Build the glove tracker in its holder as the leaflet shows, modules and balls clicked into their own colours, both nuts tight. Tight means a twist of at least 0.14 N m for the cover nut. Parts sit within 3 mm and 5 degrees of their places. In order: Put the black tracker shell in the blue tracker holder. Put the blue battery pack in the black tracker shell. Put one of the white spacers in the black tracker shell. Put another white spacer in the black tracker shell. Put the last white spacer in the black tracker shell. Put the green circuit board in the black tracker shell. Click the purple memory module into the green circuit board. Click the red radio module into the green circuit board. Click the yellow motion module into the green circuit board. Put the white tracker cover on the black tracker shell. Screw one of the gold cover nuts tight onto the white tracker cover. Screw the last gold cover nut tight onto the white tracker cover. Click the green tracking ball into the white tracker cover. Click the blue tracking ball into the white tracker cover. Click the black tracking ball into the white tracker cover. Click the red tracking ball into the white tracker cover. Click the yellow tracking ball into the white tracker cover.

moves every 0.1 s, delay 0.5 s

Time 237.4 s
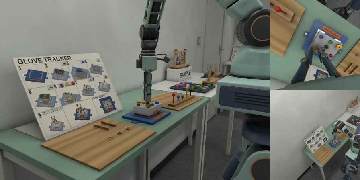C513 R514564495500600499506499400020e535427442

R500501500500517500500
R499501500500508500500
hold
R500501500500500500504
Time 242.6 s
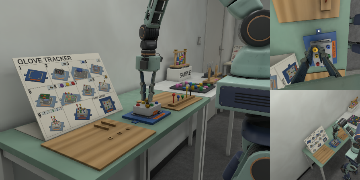C513 R514564495499600501588501453020e542424449

hold
R501495500
R502488501
R507484505500502500500
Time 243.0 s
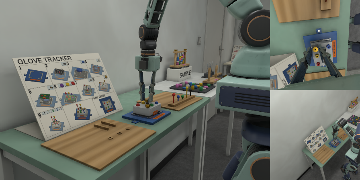C513 R514564495499600501588501453027e541424449

R513484511500504500504
R525490521500508500500
R535496530500511500500
R542500536500513500497
R544501538500514500500
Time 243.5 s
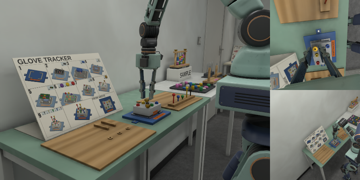C513 R514561496499600501588501453027e543422448

R546500538500514500500
R546500538500514500500
R546501538500514500500
R544504538500514499500
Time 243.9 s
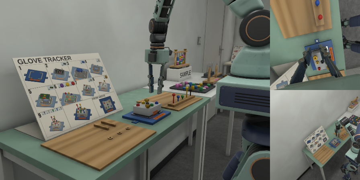C513 R526557506499600501581502442031e548420451

R540512534500513499500
R532519528500510500500
R520518517501506500500
R510513508501503500500
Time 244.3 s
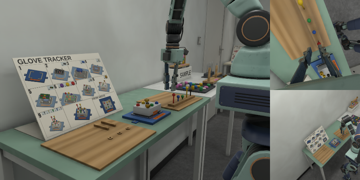C513 R546557523498600501567502426028e553421462

R503506502
R501503501
hold
hold
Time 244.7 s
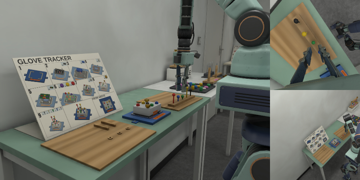C513 R562563537499600500553501415028e556428476

hold
R500501500500501499500
R500504501500501498500
R500509501501500498500
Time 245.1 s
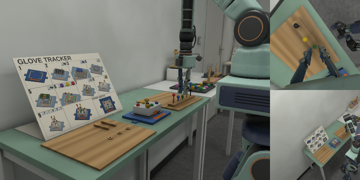C513 R564566538499600501552501415028e556430479

R500512501501500498500
R500510500
R499506501
hold
hold
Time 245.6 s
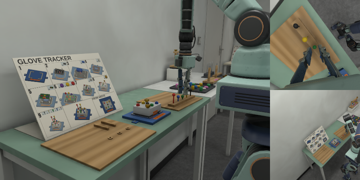C513 R564567538500600501551501414028e555431479

R501500500500500500479
hold
hold
hold
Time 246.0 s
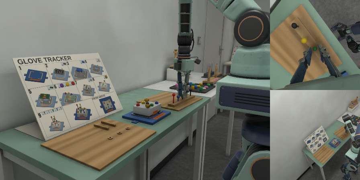C513 R564571539502600501551500414028e553433481

hold
hold
hold
hold
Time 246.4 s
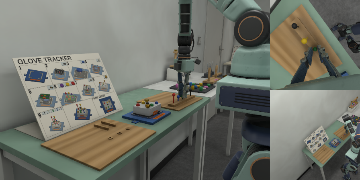C513 R564571539502600501551500414016e554434481

R500495500
R499488499500499500500
R496476494500496500500
R490465488500492500500
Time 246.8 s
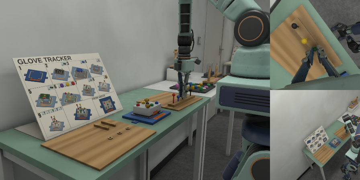C513 R564571539502600501551500414014e554434481

R482462476500485500500
R473467465499477500500
R467480458499471499500
R463492455499469499500
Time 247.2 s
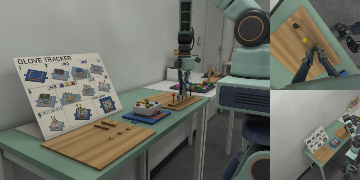C513 R564567538502600502552500415014e554432480

R462498453499468500500
R462499453499467500500
R463500453499467500500
R462500453499468501500
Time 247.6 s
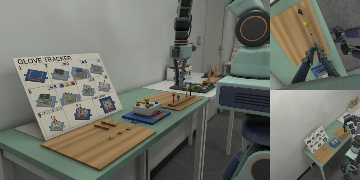C513 R554552527501600503573501432014e557420465

R463500454499469501500
R465501457499470501500
R471505463499475500500
R477509471499480500500
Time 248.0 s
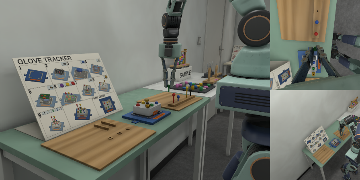C513 R538551506501600503597500475014e559414452

R487511484499489501500
R494511493500495501500
R499507498
hold
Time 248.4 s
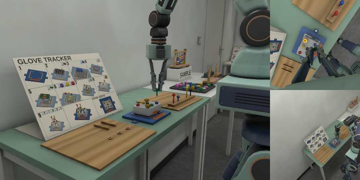C513 R523552486499600502598500521014e559412444

R500500501
hold
hold
hold
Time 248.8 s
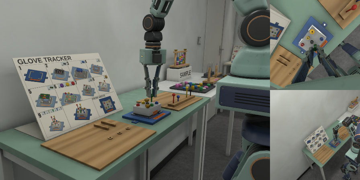C513 R518556480499600502594500535014e555413443

hold
R501501499
R502502499500500501500
R502502499
R501502500501500501500
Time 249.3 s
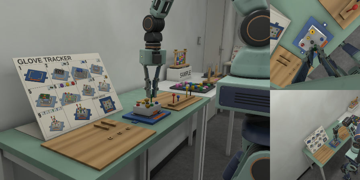C513 R518556480499600502594500535014e555414444

R501503500
R501505499
R500506500
R500506500
R500505500
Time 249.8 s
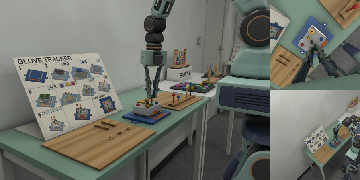C513 R518557479498600502594501535014e555414444

R500505500
hold
R500500500
hold
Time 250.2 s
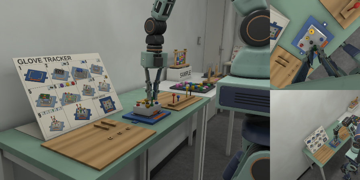C513 R518559479498600503594501535014e554414444

hold
hold
hold
hold
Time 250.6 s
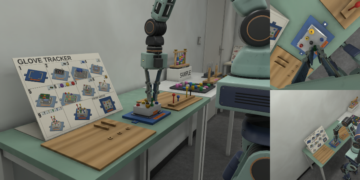C513 R518560479497600503594501535014e553415445

R500500500500500500514
R500500500500500500509
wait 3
R500496500
R500490500
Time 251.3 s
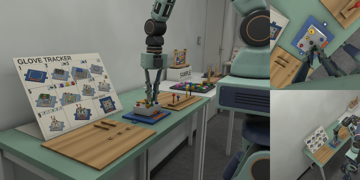C513 R518560479498600503594501535015e553415445

R503486503
R506484508500500500505
R514488518
R524495530
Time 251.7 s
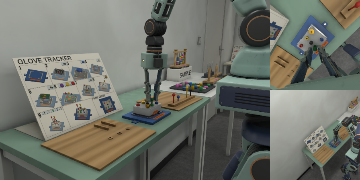C513 R518560479498600503594501535023e553415445

R532500539
R537500546499499499500
R538500548
R538500548
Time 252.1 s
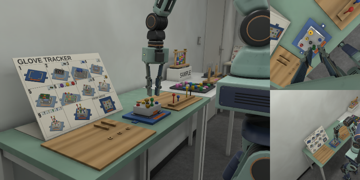C513 R520554482497600503594502535025e558412443

R538502547
R537505547501500499500
R532513541
R526522532
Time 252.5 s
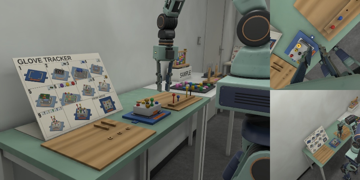C513 R534553500498600501593501536028e562412451

R516523520500500499500
R507517510
R502509503
R501504500
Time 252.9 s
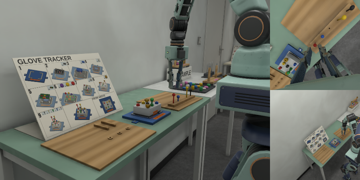C513 R551555521499600501593501536028e566416464

R500502500501500500500
hold
hold
hold
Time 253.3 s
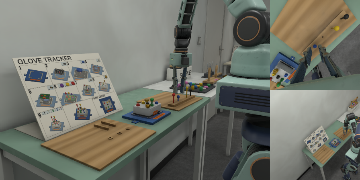C513 R556563528499600501593500536028e566422475

hold
R500502500
R499504501
R499509501
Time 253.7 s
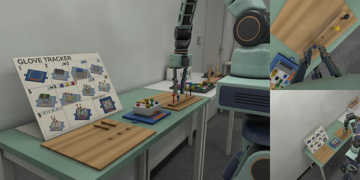C513 R557564528499600502593500536028e565423475

R499512501
R499510501500499500500
R500506501
R500502500500500500500
hold
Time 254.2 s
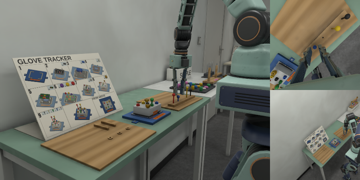C513 R556565528499600502593500536028e565423476

hold
R500500500500500500479
hold
R500501500
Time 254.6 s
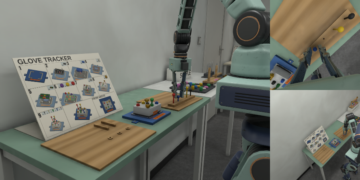C513 R556569529500600501593500537028e564425479

hold
hold
hold
hold
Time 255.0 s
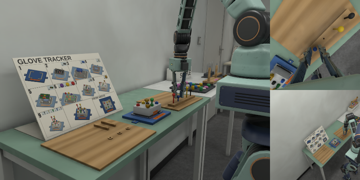C513 R556569529500600501593500537024e564426479

hold
R500496500
R500490500
R499478499
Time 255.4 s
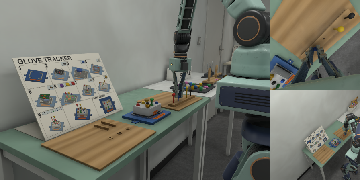C513 R556569529500600501593500537014e564426479

R498468497
R493463490
R486465482499499500500
R477477472
R470489463499499499500
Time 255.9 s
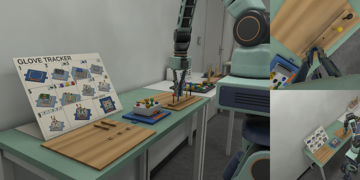C513 R556566529500600501593500537014e565424478

R466497457500498499500
R465499456
R465500456499499500500
R466501457499498501500
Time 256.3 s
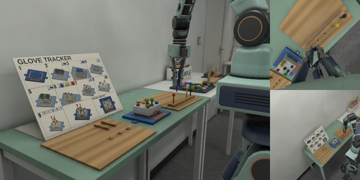C513 R552551523499600502593500538014e567416466

R471505463
R477509471
R485511482
R493511491499499500500
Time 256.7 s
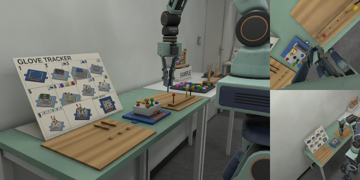C513 R537549504500600502592499539014e565412454

R497507497
hold
hold
hold
